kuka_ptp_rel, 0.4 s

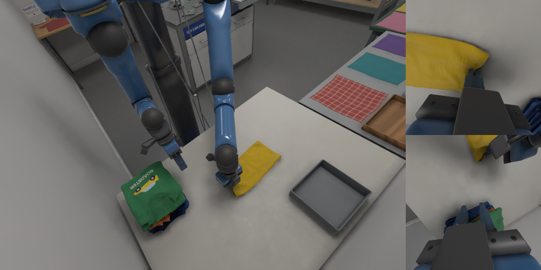R joints 8 -25 145 3 -98 -92, 335 -241 130, 38 0 -93, 92 -10 38, 28. L joints -40 30 64 -1 -94 40, 486 -125 19, 0 1 -100, -1 -100 -1, 3. Torso joints 690. Base. Camera 760 -329 796, -56 28 -78, 61 77 -16

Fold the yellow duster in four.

R: PTP_REL {A1 0.13, A2 0.05, A3 -0.10, A4 0.07, A5 0.02, A6 -0.10}
L: PTP_REL {A1 3.53, A2 -4.26, A3 12.48, A4 5.67, A5 -4.32, A6 -2.14}
L: GRIP(0.0)
